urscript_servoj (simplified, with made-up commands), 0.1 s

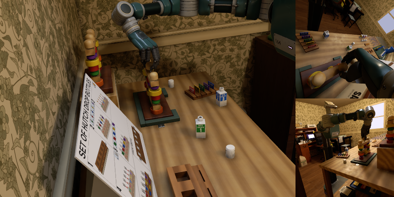R joints 96 28 -93 56 131 -99 -98, 588 -104 190, 1 1 -100, -64 77 0, 25, tips 15 24 124, 23 65 125, 6 64 125, -10 43 56, -22 42 51. Torso joints 696. Base. Camera 712 920 572, -9 -89 -45, -98 15 -10
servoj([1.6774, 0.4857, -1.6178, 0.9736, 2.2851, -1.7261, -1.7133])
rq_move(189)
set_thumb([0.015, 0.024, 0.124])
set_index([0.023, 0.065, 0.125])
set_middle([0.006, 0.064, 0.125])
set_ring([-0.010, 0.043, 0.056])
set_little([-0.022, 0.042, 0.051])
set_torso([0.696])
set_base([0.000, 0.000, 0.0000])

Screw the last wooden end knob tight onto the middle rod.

servoj([1.6743, 0.4866, -1.6173, 0.9731, 2.2833, -1.7253, -1.7157])
rq_move(228)
set_thumb([0.016, 0.036, 0.121])
set_index([0.023, 0.060, 0.123])
set_middle([0.006, 0.057, 0.123])
set_ring([-0.011, 0.043, 0.055])
set_little([-0.021, 0.041, 0.051])
set_base([0.000, 0.000, 0.0001])
